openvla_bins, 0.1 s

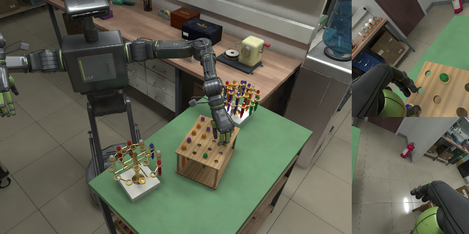R -594 -54 1013, 0 72 69, 25 67 -70, 96, tips 15 -12 123, 21 106 124, 4 106 125, -13 107 122, -28 104 102. L 179 95 1162, -1 73 68, -46 -61 65, 23, tips 15 -28 124, 24 -65 125, 6 -66 125, -10 -40 66, -21 -39 60. Base. Camera 1067, 0 -73 -68

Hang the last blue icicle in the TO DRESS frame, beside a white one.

128 128 128 128 128 128 255 128 128 128 128 128 128 128 128 128 128 128 128 128 128 128 134 127 131 128 128 128 61 128 128 128 128 128 128 128 128 128 128 128 128 128 128 128 128 128 128
